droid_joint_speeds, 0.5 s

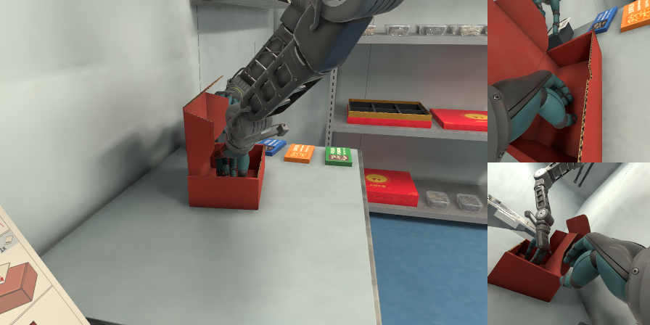R joints -3 33 -37 58 -46 75 41, 252 -175 974, 3 70 -71, 3 71 71, 29, tips 15 25 125, 24 69 126, 6 69 126, -10 41 67. L joints -25 11 -39 79 1 -17 -13, 166 14 874, 0 0 -100, -65 76 0, 26, tips 15 -25 123, 23 -66 124, 6 -66 124, -10 -41 59. Torso joints 732. Base. Camera -63 823 1254, 23 -91 -35, -97 -25 0

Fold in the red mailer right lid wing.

[-0.57, -0.13, 0.28, 0.44, 0.24, -0.57, -0.21, 0.70, 0.000, 0.000, 0.000, 0.000, 0.000, 0.000, 0.000, 0.000, 0.000, 0.000, 0.000, 0.000, 0.00, 0.00, 0.00, 0.00, 0.00, 0.00, 0.00, 0.88, 0.001, -0.002, 0.000, 0.000, 0.000, 0.000, 0.000, 0.003, 0.000, 0.000, 0.000, 0.000, 0.000, 0.000, 0.000, 0.000]
